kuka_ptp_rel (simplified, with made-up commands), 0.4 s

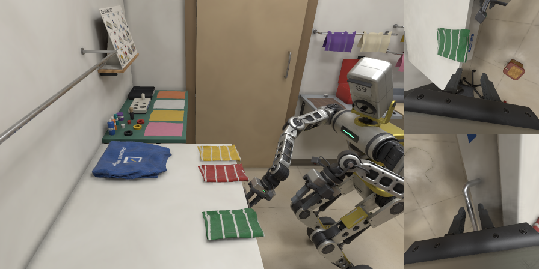R joints 90 -18 -116 45 72 -62 -8, 602 97 703, 56 -8 -82, 82 -10 57, 29. L joints 102 71 -84 108 82 -75 -59, 510 325 903, 56 -7 -82, -81 11 -57, 43. Torso joints 216. Base. Camera 960 928 1526, -15 -87 -48, -99 16 2

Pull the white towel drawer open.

R: PTP_REL {A1 0.01, A2 -0.02, A3 0.01, A4 0.04, A5 -0.01, A6 -0.03, A7 0.05}
R: GRIP(14.5)
